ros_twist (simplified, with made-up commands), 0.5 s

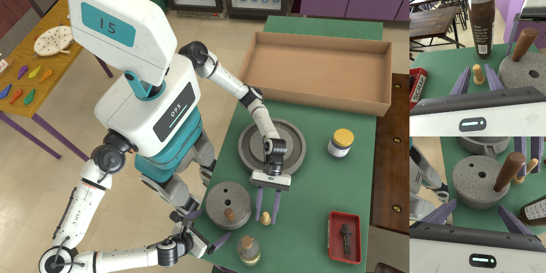R 351 -196 30, 10 66 -74, 99 -15 0, 128. L 513 -89 68, 24 -78 -58, -95 -30 0, 44. Base. Camera 621 -327 1083, -41 35 -84, 83 54 -18

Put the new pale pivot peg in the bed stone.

right_twist: {linear: {x: 0.000, y: 0.000, z: 0.000}, angular: {x: 0.00, y: 0.00, z: 0.00}}
right_gripper: {position: 0.128}
left_twist: {linear: {x: 0.000, y: 0.000, z: 0.001}, angular: {x: 0.00, y: 0.00, z: 0.00}}
left_gripper: {position: 0.000}
cmd_vel: {linear: {x: 0.000, y: 0.000}, angular: {z: 0.000}}
